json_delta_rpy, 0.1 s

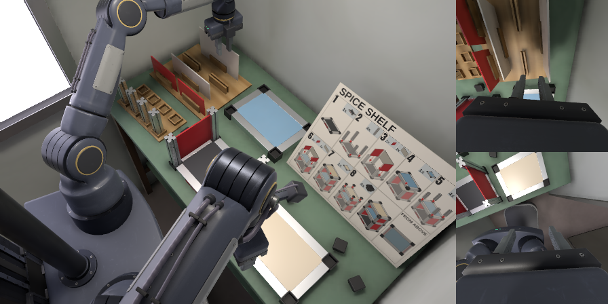R 302 -171 1146, 0 0 -100, 0 -100 0, 70. L 563 490 945, 0 -1 -100, 99 13 -1, 26. Base. Camera 211 -342 1746, 22 49 -85, 92 -40 0

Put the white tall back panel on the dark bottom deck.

{"left": {"position": {"x": 7.7, "y": 8.3, "z": -2.7}, "rotation": {"roll": 0.2, "pitch": 0.0, "yaw": 3.0}}}
